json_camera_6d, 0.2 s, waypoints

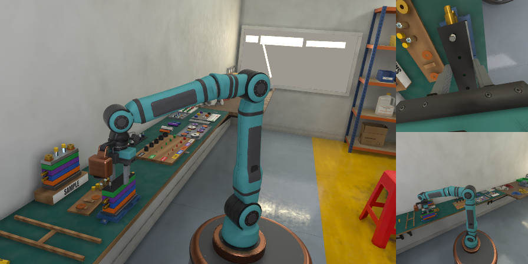R -279 166 1085, -6 94 32, 95 16 -27, 44. Base. Camera 1442, 6 -94 -32
{"arm": {"position": [-0.279, 0.166, 1.085], "rotation": [0.306, -0.290, 0.907, 0.950, 0.156, -0.270], "gripper": 0.044}, "base": [0.000, 0.000, 0.000]}

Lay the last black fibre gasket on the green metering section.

{"arm": {"position": [-0.278, 0.168, 1.086], "rotation": [0.306, -0.291, 0.907, 0.950, 0.155, -0.270], "gripper": 0.056}, "base": [0.000, 0.000, 0.000]}
